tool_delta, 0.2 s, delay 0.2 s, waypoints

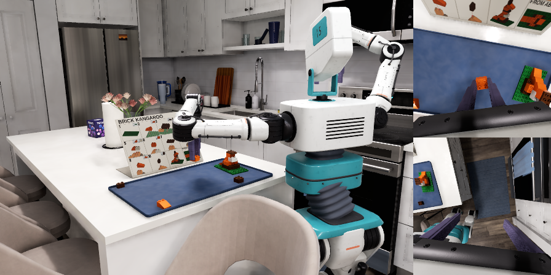R 594 104 1661, 0 100 0, 94 0 33, 128. L -64 421 1480, -1 100 0, 56 1 83, 30. Base. Camera 527, -1 22 98, 100 2 0

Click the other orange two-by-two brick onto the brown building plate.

R500500500 L467594479500499522490 B500500500
